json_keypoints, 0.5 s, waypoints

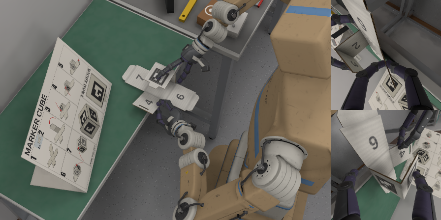R 437 -111 905, 47 62 -63, 38 51 77, 126, tips 0 -74 146, 0 74 147. L 440 4 887, 69 -57 -45, 11 70 -71, 0, tips 0 7 146, 0 -7 146. Base. Camera 148 745 2398, 16 -43 -89, -94 -34 0
{"right": {"points": [380.8, -185.0, 981.0, 408.8, -148.1, 848.4, 464.8, -74.1, 961.3], "thumb": [0.0, -74.2, 146.1], "index": [0.0, 73.6, 147.1]}, "left": {"points": [357.1, 72.1, 941.2, 440.9, 10.8, 880.3, 438.7, -3.1, 894.4], "thumb": [0.0, 7.0, 145.8], "index": [0.0, -6.8, 145.9]}, "base": [0.0, 0.0, 0.000]}

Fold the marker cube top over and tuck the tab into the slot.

{"right": {"points": [380.9, -185.0, 980.9, 408.7, -148.2, 848.2, 464.9, -74.1, 960.9], "thumb": [0.0, -74.1, 146.0], "index": [0.0, 71.6, 147.3]}, "left": {"points": [351.6, 34.9, 971.4, 439.7, 1.4, 896.5, 436.7, -17.0, 903.8], "thumb": [0.0, -14.2, 133.5], "index": [0.0, 20.7, 128.4]}}
